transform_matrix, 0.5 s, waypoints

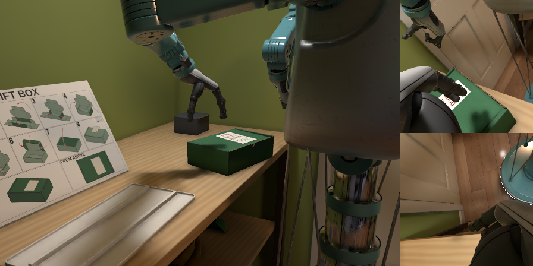R 333 -257 992, 55 -73 -41, -54 6 -84, 71, tips 15 -12 123, 15 104 124, 7 43 74. L 396 78 975, -13 7 -99, 28 96 3, 96, tips 15 12 123, 21 -104 125, 4 -106 125. Base. Camera -241 882 1181, 62 -75 -24, -77 -64 0
right matrix: -0.636 -0.537 0.554 0.333 -0.686 0.063 -0.725 -0.257 0.355 -0.841 -0.409 0.992; gripper: 0.071; thumb: 0.015 -0.012 0.123; index: 0.015 0.104 0.124; middle: 0.007 0.043 0.074
left matrix: -0.952 0.279 -0.127 0.396 0.273 0.960 0.066 0.078 0.141 0.028 -0.990 0.975; gripper: 0.096; thumb: 0.015 0.012 0.123; index: 0.021 -0.104 0.125; middle: 0.004 -0.106 0.125
base: 0.000 0.000 0.000

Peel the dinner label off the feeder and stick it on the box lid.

right thumb: 0.015 -0.013 0.123; index: 0.015 0.105 0.124
left matrix: -0.951 0.278 -0.137 0.401 0.271 0.960 0.067 0.115 0.150 0.027 -0.988 0.989; index: 0.021 -0.106 0.124; middle: 0.004 -0.106 0.126
